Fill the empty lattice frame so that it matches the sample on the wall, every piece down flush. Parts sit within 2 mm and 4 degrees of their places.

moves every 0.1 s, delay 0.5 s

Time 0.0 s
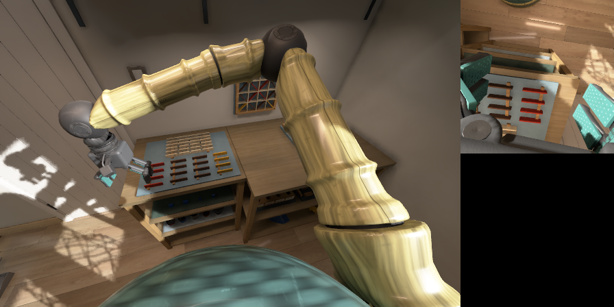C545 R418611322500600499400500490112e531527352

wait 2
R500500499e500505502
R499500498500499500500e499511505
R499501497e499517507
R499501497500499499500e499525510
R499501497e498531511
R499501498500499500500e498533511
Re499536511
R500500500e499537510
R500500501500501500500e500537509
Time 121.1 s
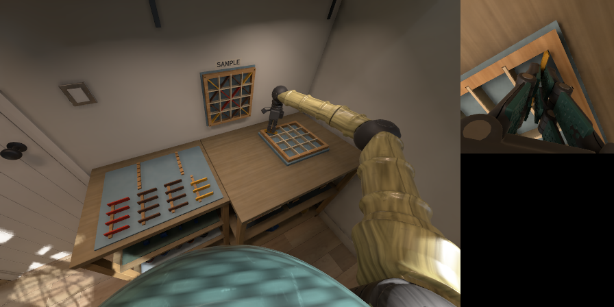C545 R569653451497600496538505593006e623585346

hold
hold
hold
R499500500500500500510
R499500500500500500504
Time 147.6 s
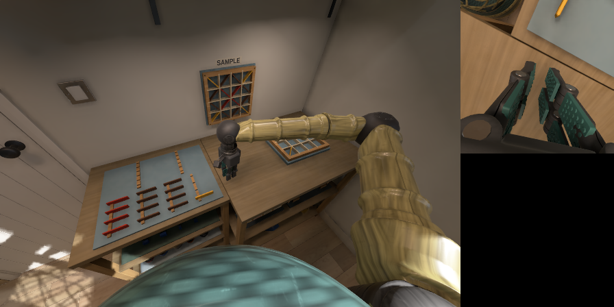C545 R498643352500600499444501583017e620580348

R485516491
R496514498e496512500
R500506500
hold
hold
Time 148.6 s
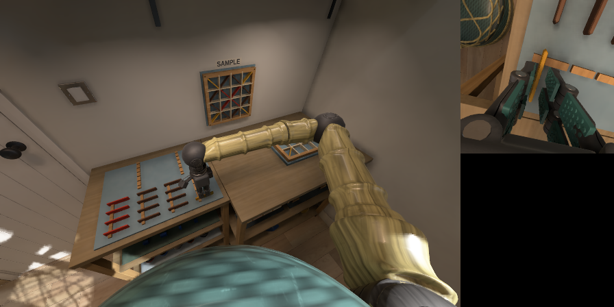C545 R472653337500600500459500591017e589587361

hold
hold
R500505500
R500510500
R500512500
R500510500
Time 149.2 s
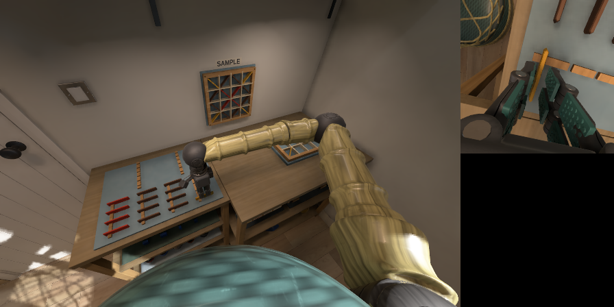C545 R472653337500600500459500591017e589587360

R499507500
R499503500
hold
R500500500500500500483
hold
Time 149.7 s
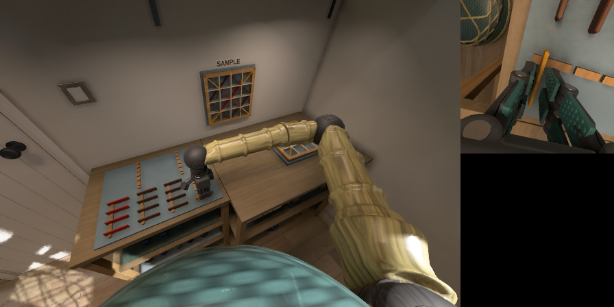C545 R472657337500600500459500591017e589589360

hold
hold
hold
hold
R500496499
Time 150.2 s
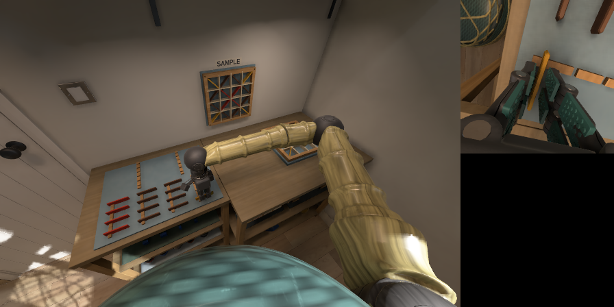C545 R472659337500600500459500591011e589590360

R500490499
R501481500e503492500
R504475502
R516472509500502500500
R529473516500505500500
R541481522499506500500e546489484
R546488525499506500500e550495480
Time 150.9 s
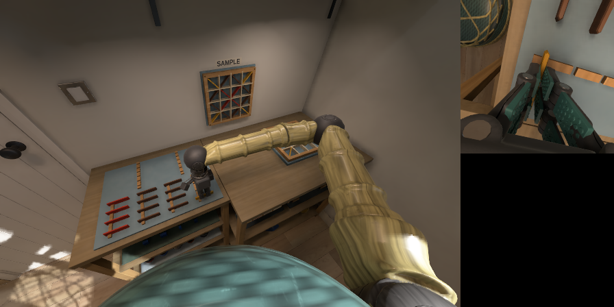C545 R472657337500600500459500591006e589589360

R547494526500507500500e550498478
R547497526500507499500e548499476
R547500525500507499500e544499475
R548500526500507499500e542499474
R548500526500507499500e540500473
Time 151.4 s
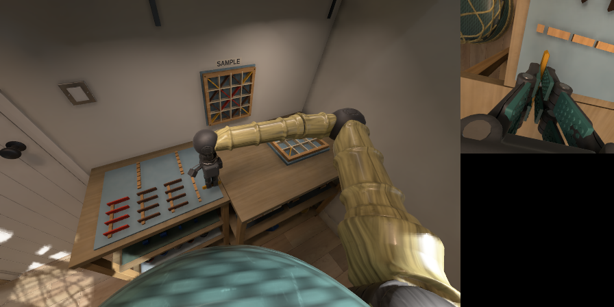C545 R484643343499600500464500593006e603581356

R547500525500507499500e537500473
R547500525500507499500e534499473
R547500525500506500500e532499472
R547500526500506500500e530500472
R547499526500507499500e526500474
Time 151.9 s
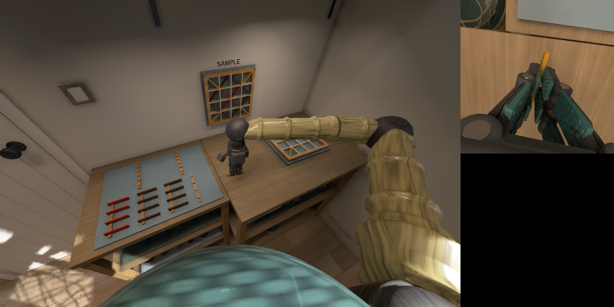C545 R510642357499600499476501597006e629581342

R547499526500507499500
R547500525501507499500
R547500525501507499500
R547499525500507500500e516501480
R547499526500507500500e514503482
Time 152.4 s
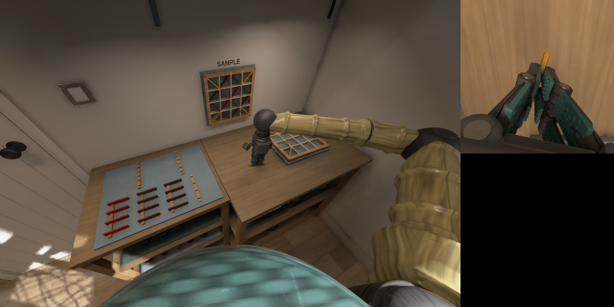C545 R536642371499600498489502599006e648581326

R548500526500507499500
R548500526500507499500
R546499525501507499500
R546499525501506499500
R547499526500506500500e506502492
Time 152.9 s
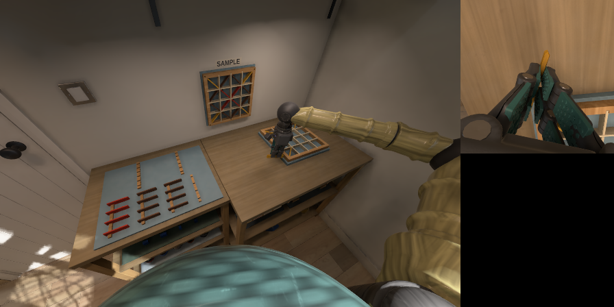C545 R563642385499600498502502600006e659580314

R547499526500507500500e504503494
R547500525501507499500e503501496
R547500525501507499500e501500498
R546500525500507499500e499500501
R546502526500507499500e498501504
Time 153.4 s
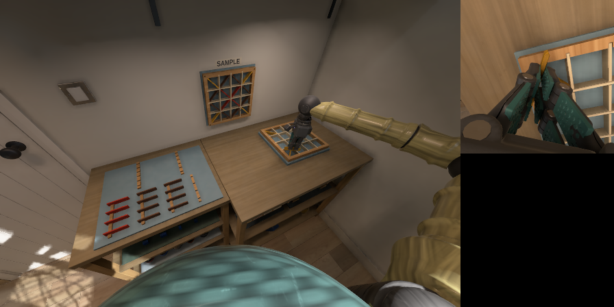C545 R589642399499600498515502599006e664580306

R546504526501507499500e497501504
R542507523501506499500e496501507
R535510519500505499500e494504508
R521514513500503499500
R508515506
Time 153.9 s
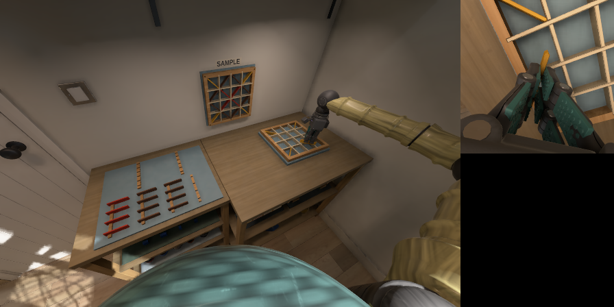C545 R615642412498600497528503596006e665580304

R501509501
R498502499501500500500
hold
R499499500
hold
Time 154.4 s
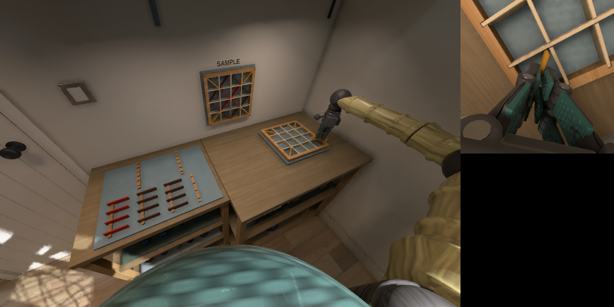C545 R636647423498600497537504593006e663582308

R497500499
R496500498
R497501499
R499502500
R499503500
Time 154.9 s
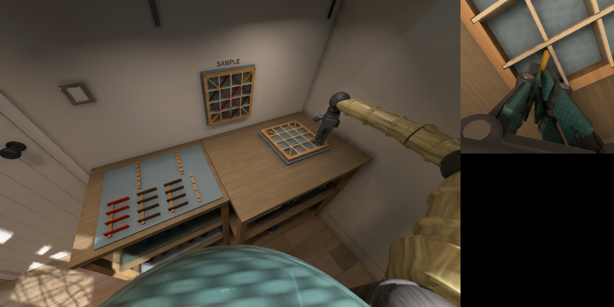C545 R637650424498600498537502593006e663583308

R499503499
R499503499
R499503500
R499505500
R499508500
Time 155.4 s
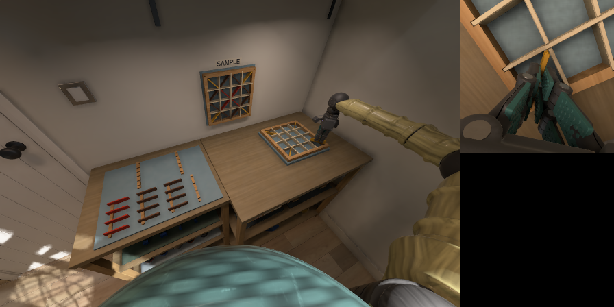C545 R636651424498600498537503593006e663583308

R499509499
R499507499
R499505499
R499504500
R499503500
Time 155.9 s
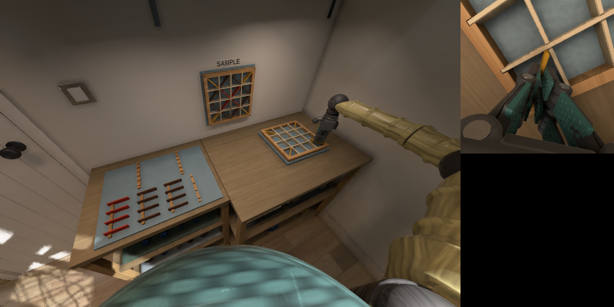C545 R636653424498600498538502593006e663584308

hold
hold
R499500499500500500510
R499500499500500500504
R499496499
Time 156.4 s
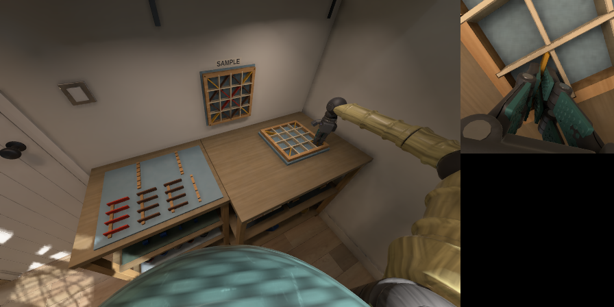C545 R636657424498600498537502593006e662585308

R499487499
R495479498
R488476496500499500500
R475478492500497500500
R461484487500495500500
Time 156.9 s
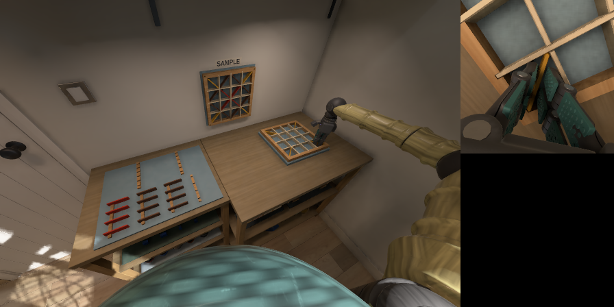C545 R636657424498600498538502593014e662585308

R451490483500494500507e501499500
R448494482500494500500e499501503
R448497482500494500500e497500505
R448498483500494501500e495499507
R447499482499494501500e494500509
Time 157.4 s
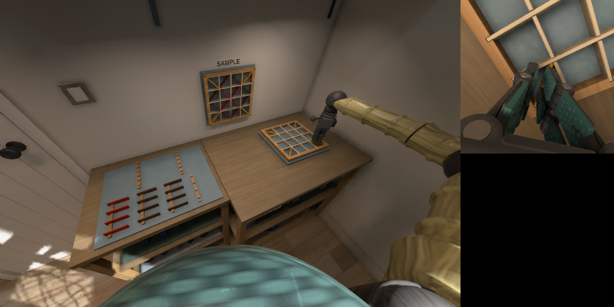C545 R628647421498600498535502594010e663581307

R447499482499495500500e493501511
R447500483500494500500e490501513
R448500482500494501500e489500514
R448500482500494501500e488500515
R448500482500494500500e485501518
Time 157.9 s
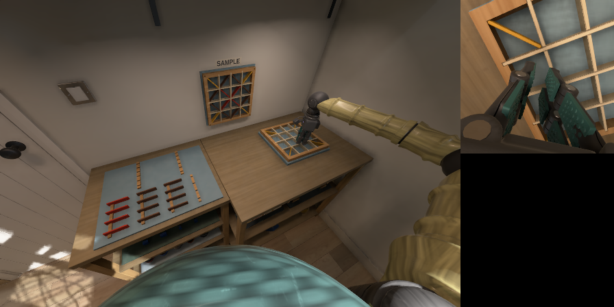C545 R600644412499600499524501597017e662580309

R447500482499494500500e483503520
R448499483499494501500
R448499482500494501500
R448499482500495500500
R448500482500495500500e475500524
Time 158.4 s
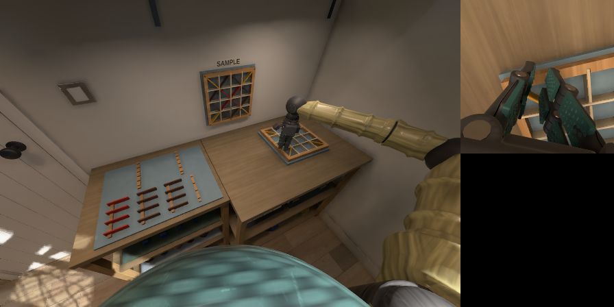C545 R572644402499600499513501599017e657581316

R448500483500494500500e474502524
R449500482500494501500e472502523
R449499482500494501500e470500524
R448500482500494500500e467500525
R448500482500494500500e464501525
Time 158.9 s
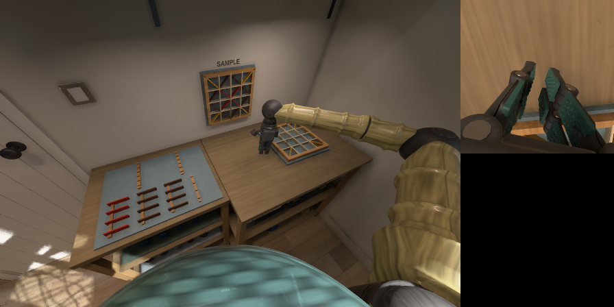C545 R544644393500600499502501600017e646581328

R448499483500494501500e462502523
R448500482500494501500e461501523
R449500482500494500500e459501522
R448500482500494500500e457502520
R448499482500494501500e455501519
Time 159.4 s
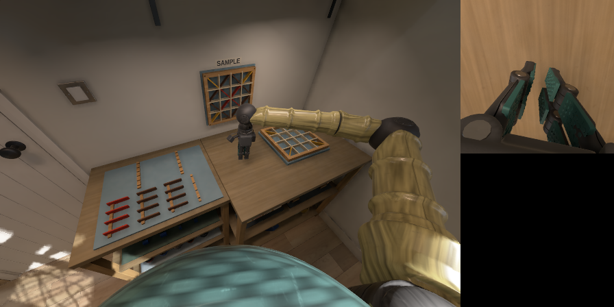C545 R516644383500600499491501600017e630580342

R449500482500495501500e455501517
R449500482500495500500e452501516
R448500483501494500500
R448500482501494500500
R449500482500494501500
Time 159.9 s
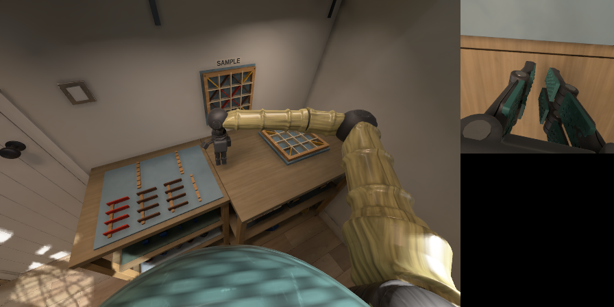C545 R487644374500600499479501598017e608581354

R449502482500494501500
R449504482500494501500
R452508483500494500500
R457513485500495500500
R469517489500497501500e470520499
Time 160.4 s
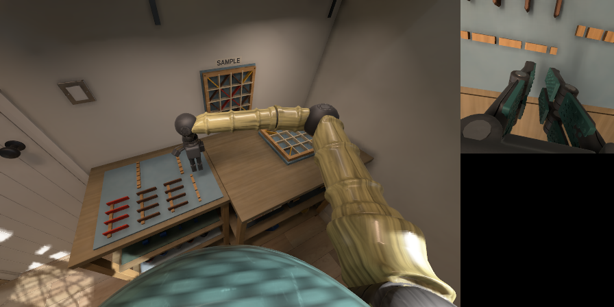C545 R459644364501600499469501595017e581580363

R486518495e487522499
R497514499e498513499
R501507500
hold
hold
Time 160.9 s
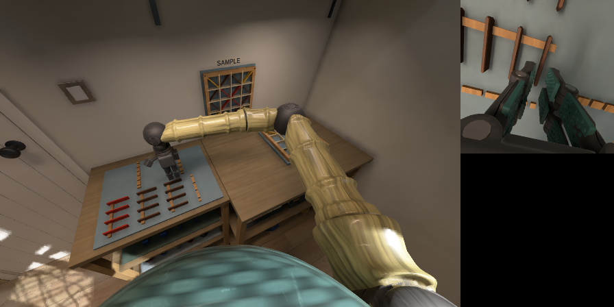C545 R433648356501600499459501591017e554581365

hold
hold
R499504500
R498509500
R499511501
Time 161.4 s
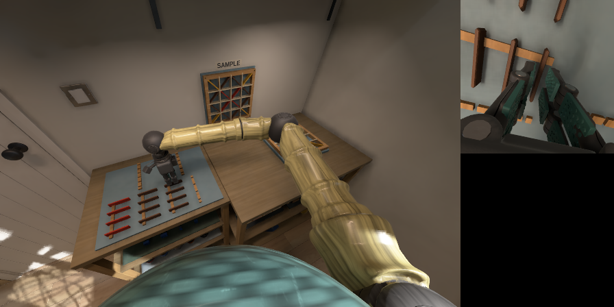C545 R431656355500600499459501591017e551589365

R500510501
R500506500
hold
hold
R500500499500500500483
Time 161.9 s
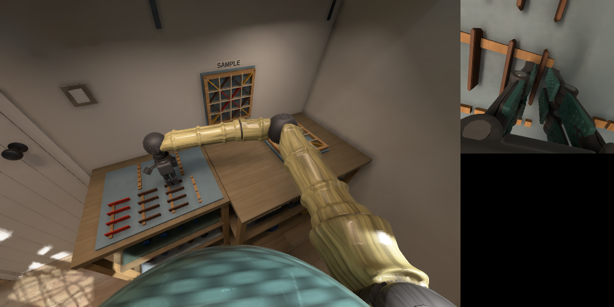C545 R431658355500600499459501591017e550590365

hold
R500500500
hold
hold
hold
hold
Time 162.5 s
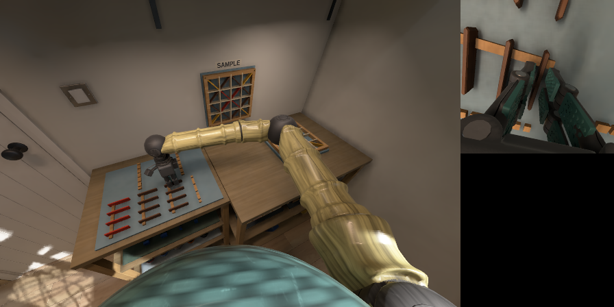C545 R431660355500600499459501591014e550592365

hold
R500496500
R500491500
R500482500
R503475502
R515472510500498500500e516488501
R529474519499496500500
R538480526499494500500
R543488529500494499500
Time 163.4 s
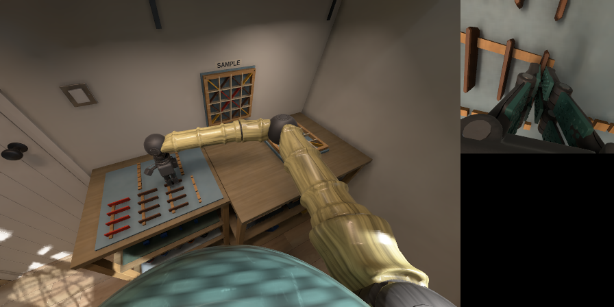C545 R431659355500600499459501591006e550591365

R544494529500494499500e542496497
R544497530499494499500e542500494
R545499531499494499500e541500494
R545499531500493500500e539497492
R544501529500493500500e538500491
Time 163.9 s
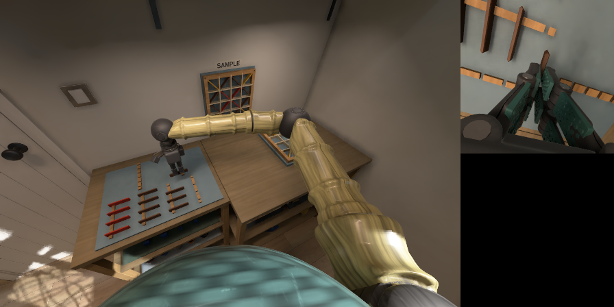C545 R442646363499600499454501589006e562584365

R545498530500494499500
R545501530500494499500
R544501530500494499500
R544500530500494499500
R544499530500494499500
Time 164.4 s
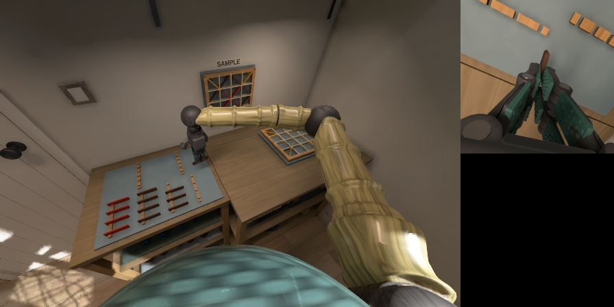C545 R467642379500600498444502583006e585581362

R544499530500494500500
R545499530500493500500
R545500530500493499500
R544500530500494499500
R544500530501494499500
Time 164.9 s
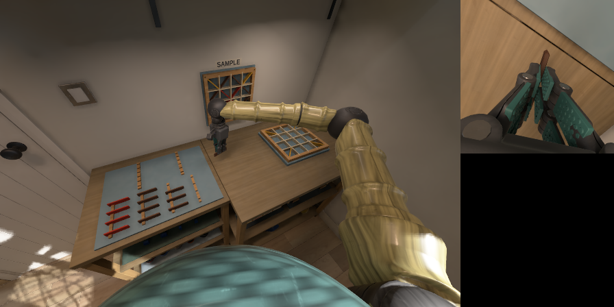C545 R491643395501600497434503575006e603580356

R544499530501494499500e518509491
R545499530500494499500e515510491
R545501530500494500500e514503492
R544500530500494499500
R543500529500493499500
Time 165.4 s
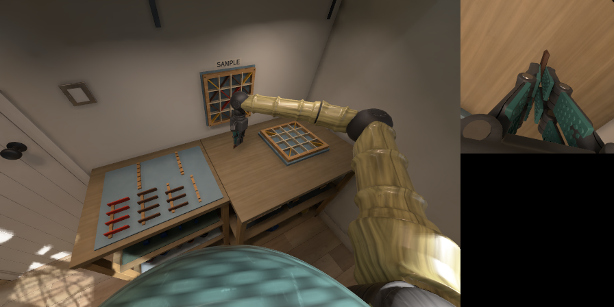C545 R516643412501600496425503567006e616578350

R543499530501493499500e508501496
R544499529501494499500e506502497
R545500529500494499500e503500498
R544500530500494499500
R543502530501494499500
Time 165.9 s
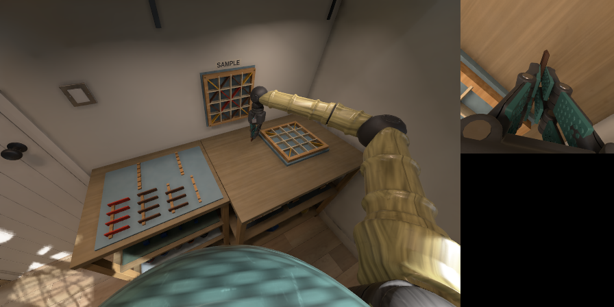C545 R541644428502600496418504557006e624580345

R542503530501494499500
R540507527501494499500
R534511523501495499500
R520515514501497499500
R507515506e496510503
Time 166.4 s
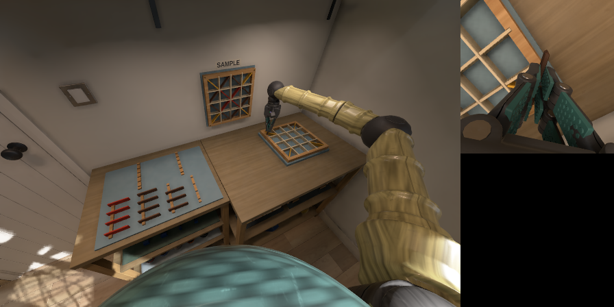C545 R566644444503600496412504547006e626581344

R500509501
hold
hold
hold
hold
